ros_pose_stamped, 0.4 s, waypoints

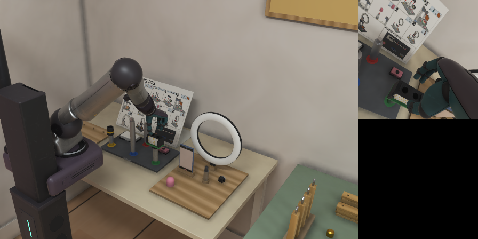R 470 -85 933, 0 1 -100, 100 -1 0, 45, tips 15 17 124, 24 77 126, 6 77 125, -10 40 66, -22 39 60. Base. Camera -679 -1016 1781, 72 50 -47, 58 -81 2
pose: {position: {x: 0.4697, y: -0.0847, z: 0.9332}, orientation: {x: -0.712, y: -0.702, z: -0.004, w: 0.004}}
gripper: {position: 0.0448}
thumb: {thumb_x: 0.0150, thumb_y: 0.0169, thumb_z: 0.1242}
index: {index_x: 0.0237, index_y: 0.0767, index_z: 0.1255}
middle: {middle_x: 0.0059, middle_y: 0.0768, middle_z: 0.1253}
ring: {ring_x: -0.0097, ring_y: 0.0400, ring_z: 0.0657}
little: {little_x: -0.0215, little_y: 0.0389, little_z: 0.0598}
base: {forward: 0.0000, left: 0.0000, turn_left: 0.000}

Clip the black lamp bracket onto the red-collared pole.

pose: {position: {x: 0.4595, y: -0.0456, z: 0.9748}, orientation: {x: -0.702, y: -0.712, z: -0.003, w: 0.004}}
gripper: {position: 0.0452}
thumb: {thumb_x: 0.0148, thumb_y: 0.0169, thumb_z: 0.1241}
index: {index_x: 0.0237, index_y: 0.0765, index_z: 0.1255}
middle: {middle_x: 0.0059, middle_y: 0.0769, middle_z: 0.1253}
ring: {ring_x: -0.0098, ring_y: 0.0399, ring_z: 0.0657}
little: {little_x: -0.0217, little_y: 0.0389, little_z: 0.0595}
base: {forward: 0.0001, left: 0.0000, turn_left: 0.000}
